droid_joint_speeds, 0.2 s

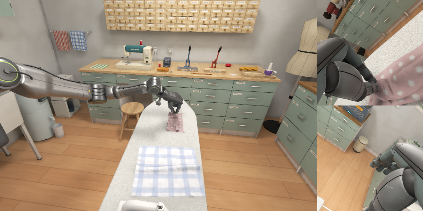R joints 121 7 36 13 -115 27, 709 45 1567, 0 0 -100, 100 0 0, 114, tips 18 -13 147, 25 124 148, 5 125 149, -15 125 145, -33 123 122. L joints 21 55 79 31 -62 6, 676 729 934, 4 32 -95, -98 -18 -11, 0, tips 18 -49 149, 19 -64 150, 8 -54 74, -12 -51 67, -26 -50 61. Torso joints 772. Camera 686 -169 1469, -11 87 -48, 99 14 1

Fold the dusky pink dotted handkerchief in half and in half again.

[0.00, 0.00, 0.00, 0.00, 0.00, 0.00, 0.00, 0.000, 0.000, 0.000, 0.000, 0.000, 0.000, 0.000, 0.000, 0.000, 0.000, 0.000, 0.000, 0.000, 0.000, 0.000, 0.08, 0.04, -0.29, 0.59, 0.24, -1.07, 1.00, 0.000, 0.000, 0.000, 0.000, 0.000, 0.000, 0.000, 0.000, 0.000, 0.000, 0.000, 0.000, 0.000, 0.000, 0.000, 0.000]
